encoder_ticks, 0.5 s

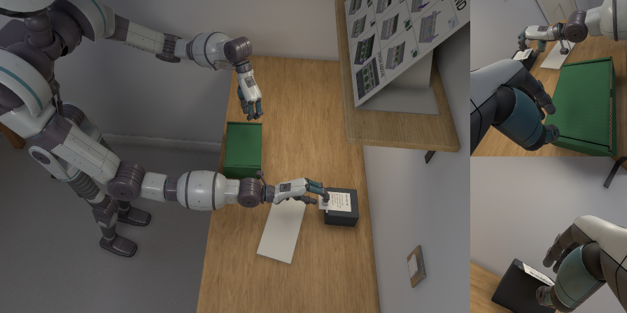R joints 47 -2 -12 59 0 -2 6, 1001 -39 949, 80 16 -57, 56 11 82, 35, tips 21 31 153, 30 86 154, 6 85 155. L joints 38 37 -15 109 59 -81 -12, 664 228 1015, 2 -7 -100, -74 67 -6, 19, tips 21 -39 153, 30 -78 155, 6 -78 154. Torso joints 547. Base. Camera 916 -831 2220, -16 56 -81, 96 28 0
2582,2026,1915,2720,2044,2027,2112,35,21,31,153,30,86,154,6,85,155,2481,2470,1876,3289,2718,1126,1913,19,21,-39,153,30,-78,155,6,-78,154,547,0,0,2048

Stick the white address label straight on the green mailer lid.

2601,2022,1916,2688,2044,2039,2111,34,21,32,153,30,85,154,6,84,155,2480,2470,1876,3289,2719,1126,1913,19,21,-38,153,30,-78,155,6,-78,154,547,0,0,2048
